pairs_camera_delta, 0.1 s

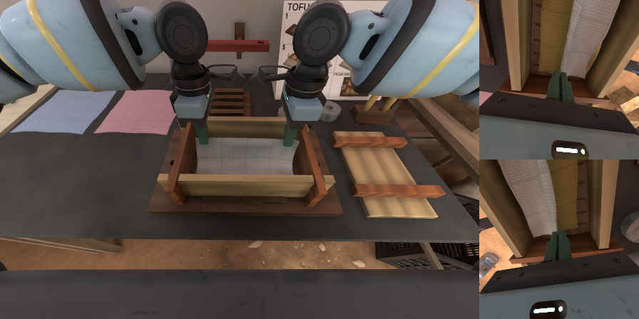R 116 -47 395, 0 66 75, 1 -75 66, 2. L -86 -52 399, 0 66 75, -2 75 -66, 2. Base. Head 0 55. Camera 406, 0 -57 -82

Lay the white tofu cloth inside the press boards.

R: position x=+0 y=-1 z=+4 grip=-2 | L: position x=+0 y=-2 z=+5 grip=-2 | base forward=+0 left=+0 turn_left=+0.0
